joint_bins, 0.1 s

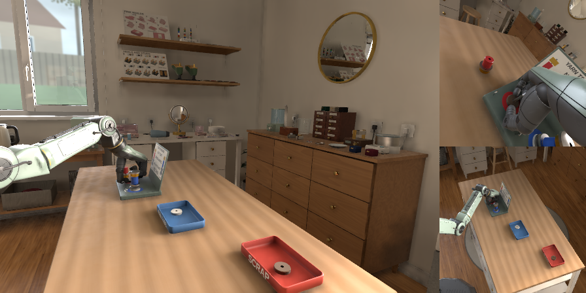R joints -68 32 74 -8 -71 13, 357 656 15, 0 0 -100, 58 82 0, 14, tips 23 32 128, 24 79 129, 8 52 84, -13 49 74. Torso joints 591. Base. Camera 698 -331 345, 0 98 -18, 100 0 2

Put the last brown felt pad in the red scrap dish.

128 128 128 128 128 128 0 128 129 128 128 128 128 128 128 127 128 129 127 128 128 128 128
